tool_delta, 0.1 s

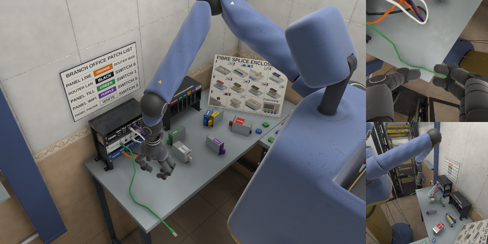R -106 1024 822, 0 100 -1, 93 0 -36, 26, tips 0 -25 159, 15 24 160, -15 23 160. Base. Camera 1205, 0 67 74, 100 -1 0

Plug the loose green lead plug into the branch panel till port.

R476522519499501471499i500499500m500500500 B500500500
